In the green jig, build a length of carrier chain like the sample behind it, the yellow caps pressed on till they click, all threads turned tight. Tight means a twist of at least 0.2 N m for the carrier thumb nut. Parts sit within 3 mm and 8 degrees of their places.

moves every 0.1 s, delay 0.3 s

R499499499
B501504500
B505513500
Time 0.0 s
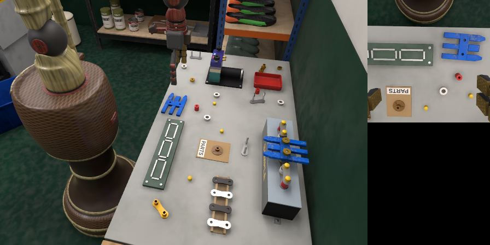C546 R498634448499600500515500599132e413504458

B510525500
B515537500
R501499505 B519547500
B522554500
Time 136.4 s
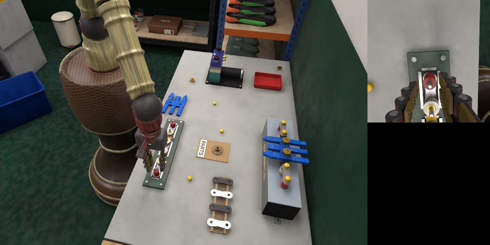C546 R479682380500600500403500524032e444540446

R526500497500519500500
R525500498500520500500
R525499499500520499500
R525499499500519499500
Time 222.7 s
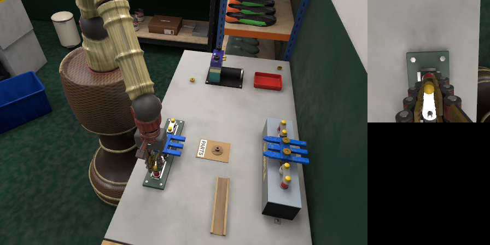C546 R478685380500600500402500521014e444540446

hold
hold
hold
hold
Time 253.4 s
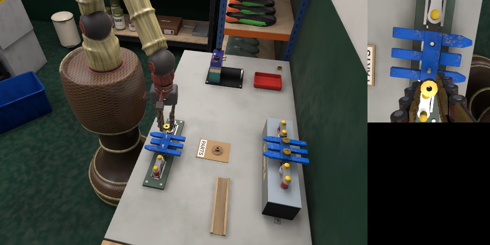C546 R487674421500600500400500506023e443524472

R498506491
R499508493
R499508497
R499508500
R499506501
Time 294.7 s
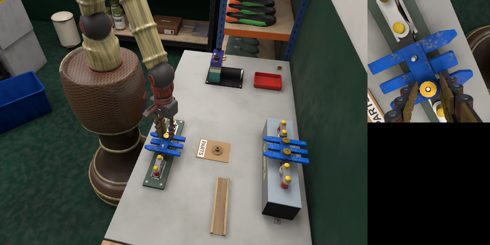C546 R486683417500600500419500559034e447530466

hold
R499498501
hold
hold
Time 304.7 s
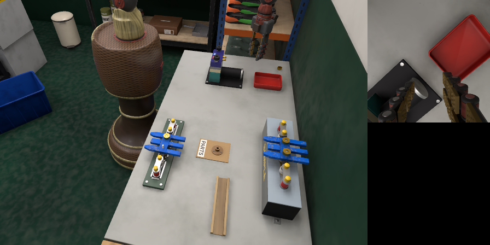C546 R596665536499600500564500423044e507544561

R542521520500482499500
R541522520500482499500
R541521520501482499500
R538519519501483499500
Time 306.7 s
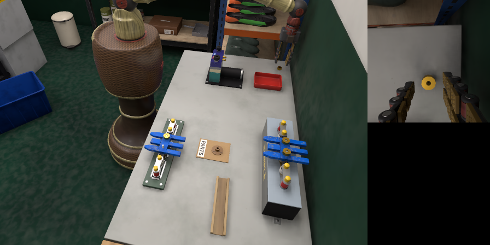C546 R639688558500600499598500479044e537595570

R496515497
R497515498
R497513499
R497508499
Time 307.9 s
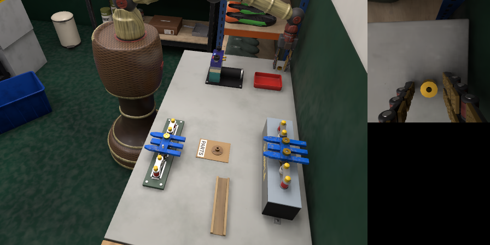C546 R639697557500600499598500479044e537600570

hold
hold
hold
hold
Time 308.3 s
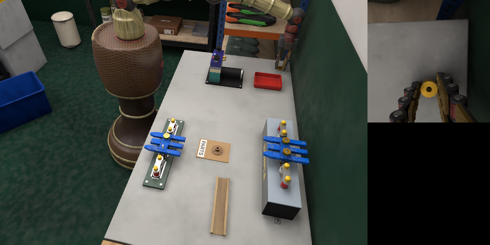C546 R639697557499600500598501479024e538601570

hold
hold
R496489499
R495479498
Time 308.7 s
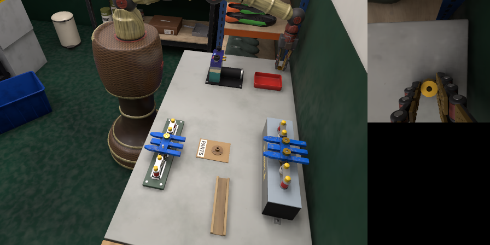C546 R639697557499600500598501479023e538601570

R490468492500498499500
R482464485500495500500
R473466475500492500500
R466473468500490500500
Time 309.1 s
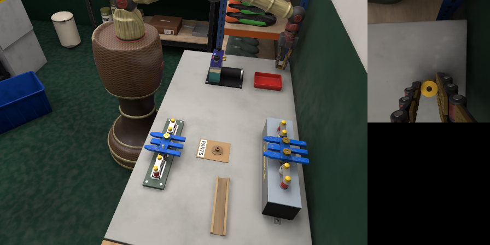C546 R639693557500600500598500479023e537597569

R462481463500488500500
R461486462500487501500
R461492462500487501500
R461495462500487501500
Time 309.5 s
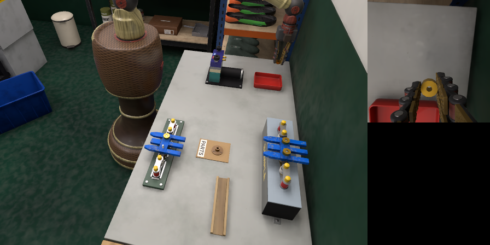C546 R629681547501600500599499490023e530576565

R460497462500487501500
R460497462499488501500
R460497462499488500500
R461497462499487500500
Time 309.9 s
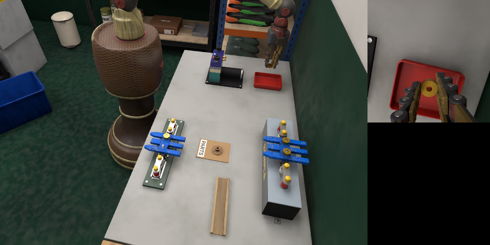C546 R613677531501600500600499509023e520562557

R460497462500487501500
R461497462500487501500
R461497462500487501500
R461497462499487500500
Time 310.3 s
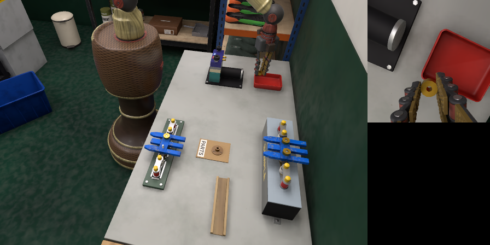C546 R596677515501600500596499528023e511554549

R460497463499487500500
R460497463499487501500
R461496463499487501500
R461497463499488501500
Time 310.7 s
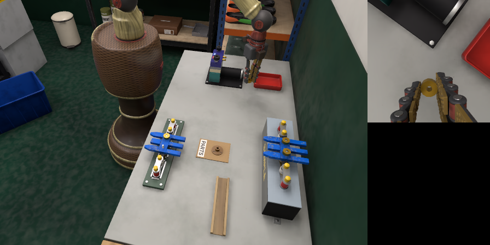C546 R580676498501600500589499546023e502549541

R461497464500488500500
R461497463500487500500
R461497463499487500500
R460497463499487501500
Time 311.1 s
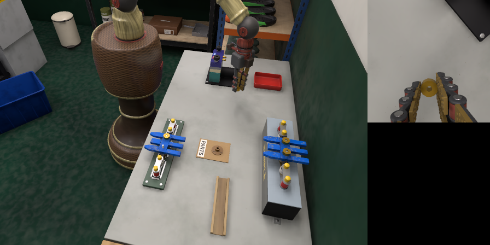C546 R563676481500600500578500562023e493546533

R460497463499487501500
R461497463499487501500
R461497463499487500500
R461496463499487500500
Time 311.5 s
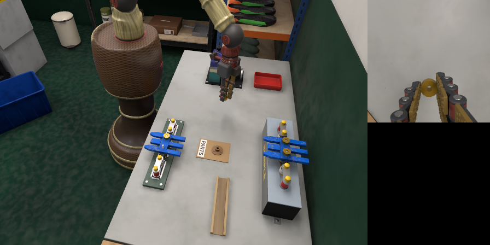C546 R546676465501600501565499576023e485545525

R461497463499488500500
R461497464499488501500
R461497464499487501500
R461496463499487501500
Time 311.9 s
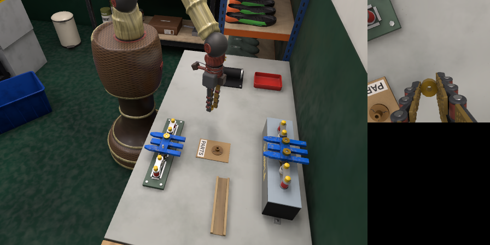C546 R530675448501600500549499587023e477546517

R461496463499487500500
R460498464500487500500
R460497463500487500500
R461497463499488501500
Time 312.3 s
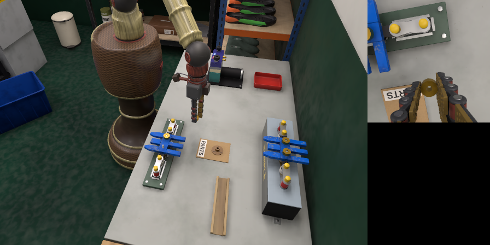C546 R514674432500600500532500595023e469548509

R464497467499489501500
R469497472499490500500
R478497480499492500500
R486497488499495500500
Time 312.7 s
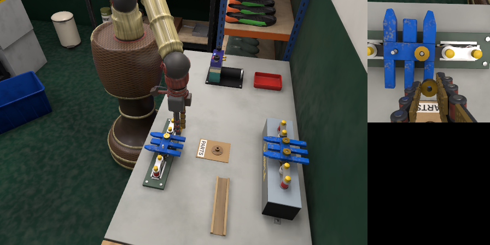C546 R497674415500600501513499599023e461553500

R494497495
hold
hold
R499498501
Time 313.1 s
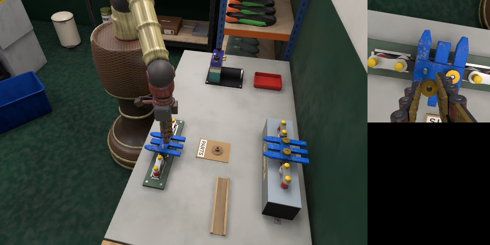C546 R487674405500600500501500600023e457557495

R499498501
R500497502
R501497502
hold
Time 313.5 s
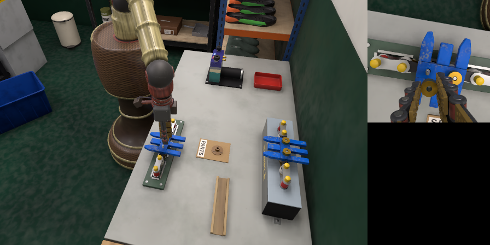C546 R487674405500600500501500600023e457557495

hold
hold
R494500501
R490503500
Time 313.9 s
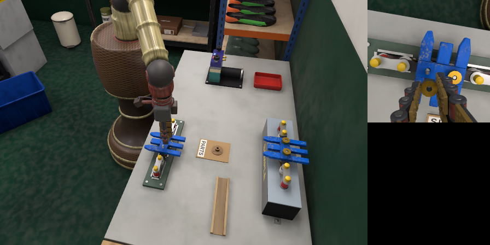C546 R487674405500600500501500600023e457557495

R490506500
R493508500
R496508500
R498507500
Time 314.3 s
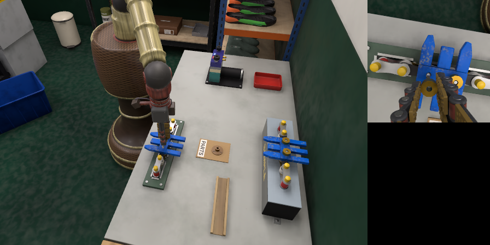C546 R485675405501600500501500600023e456558495

R499505501
R499504502
hold
R499500502
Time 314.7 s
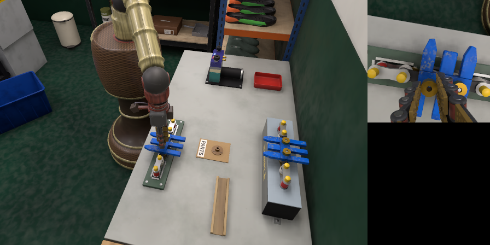C546 R483679404500600500501500600023e455560493

hold
hold
R499501501
R499503501500502500500
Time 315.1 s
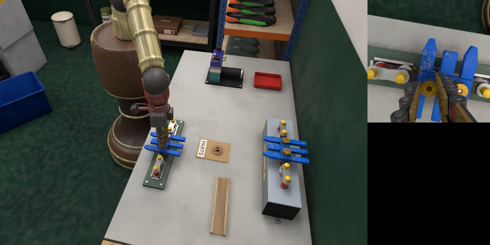C546 R483680405501600500501500600023e455560493

R498502501500511500500
R498499501500522500500
R498498501500536500500
R498498501500546500500
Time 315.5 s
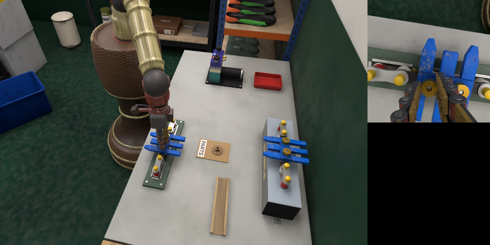C546 R483682404500600500504500600023e456561493

R498498501500551500500
R498498501500552500500
R498498501500551500500
R498498501499551500500
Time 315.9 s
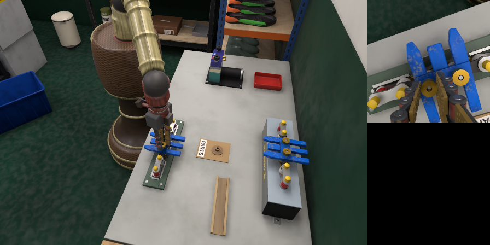C546 R483682404501600501556499583023e456561493

R498498501499552501500
R498498502500552501500
R498498502500551500500
R498498502500551500500
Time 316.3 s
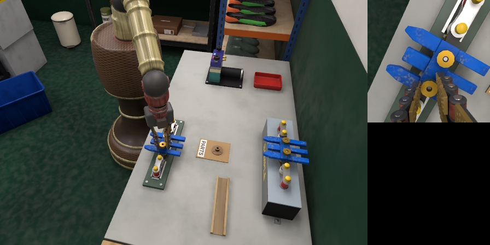C546 R483682405501600500598499521023e455561493

R498498502500552500500
R498498502500552500500
R498498502500551500500
R498498502500551500500
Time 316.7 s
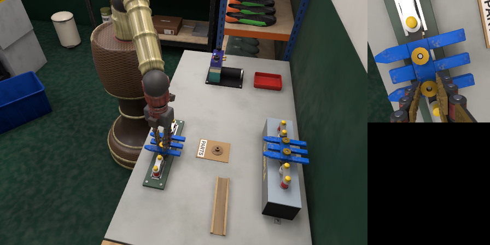C546 R483682405501600500585499448023e455561493

R498498502500552501500
R499498502501552501500
R499498502500551500500
R499498502500551500500
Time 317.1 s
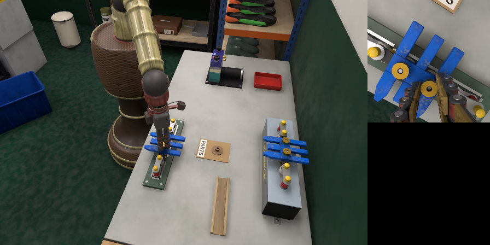C546 R483682405501600500526500403023e455561493

R499498501500552500500
R499498501500550500500
R499498501499541500500
R499498501499530501500
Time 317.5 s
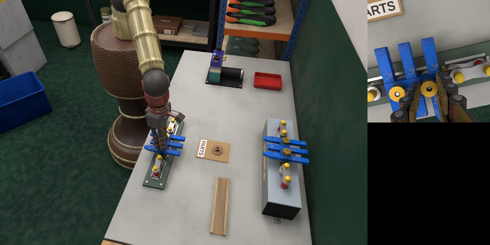C546 R483682405501600500452501412023e455561493

R499498501500517501500
hold
hold
R498498502500500500511
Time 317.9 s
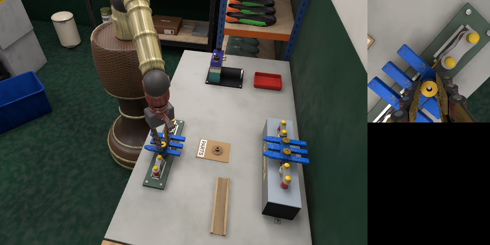C546 R484682405500600500414500449023e456561493

hold
hold
R499498501
hold
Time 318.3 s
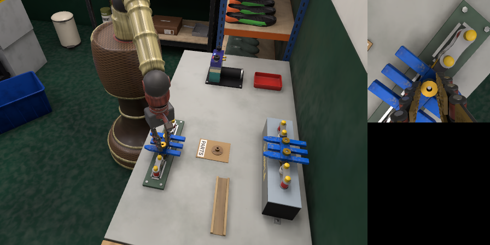C546 R484682405501600500412501452023e456561493

hold
R500497501500498500500
R499493501500492500500
R499490501499482500500
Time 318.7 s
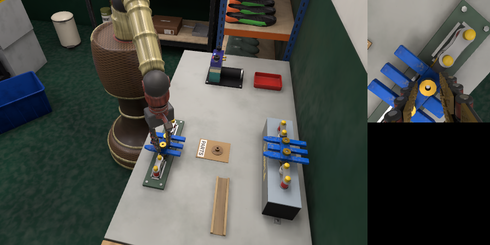C546 R483682405500600500412500452034e456561493

R499491501499467500500
R499494502500455500500
R499496501500449500500
R499497501500447500500
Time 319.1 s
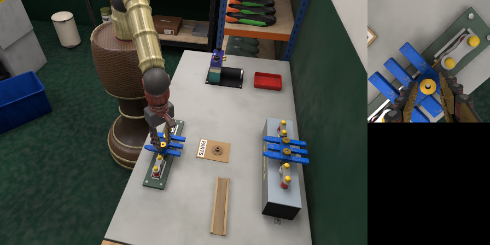C546 R483680405500600500423500436034e456560493

R499497501500447500500
R499497501500447500500
R499497501500447500500
R499498502500447500500
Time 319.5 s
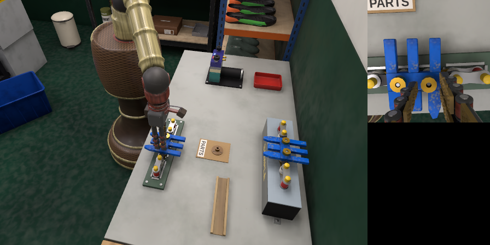C546 R483680405500600500488500401034e455560494

R499498501499447500500
R499498501499447500500
R499498501500447500500
R499498501500448500500
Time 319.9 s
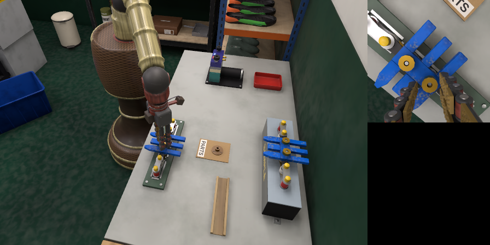C546 R483679405500600500562500421034e455560493

R499498501500448500500
R499498501500447500500
R499498501499447500500
R499498501499447500500
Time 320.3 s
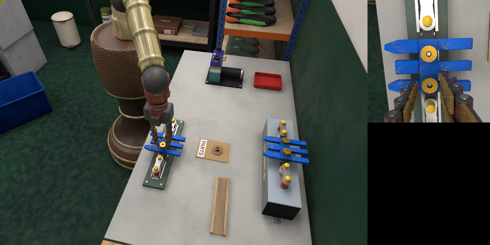C546 R483679405500600500599500488034e455560493

R499498501500447501500
R499498501500447501500
R500498501500447500500
R500498501500447500500
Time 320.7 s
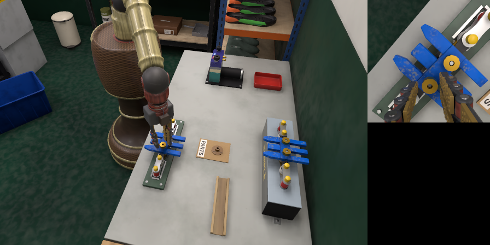C546 R483679405500600500579500562034e455559494

R499498501499447500500
R499498502499448500500
R499498502500448500500
R500498501500447500500
